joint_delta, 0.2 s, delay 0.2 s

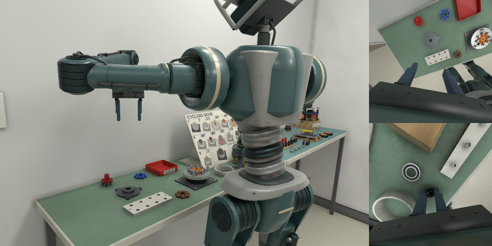R joints 61 54 -104 108 -121 62 -83, 345 -244 14, -1 0 -100, -54 -84 0, 20. L joints 92 80 -81 126 97 -99 27, 341 331 323, 0 0 -100, -33 -94 0, 64. Torso joints 500. Base. Camera -599 629 503, 85 -48 -20, -49 -87 2

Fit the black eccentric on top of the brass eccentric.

R534502505542520539453480 L500500500499500500499500
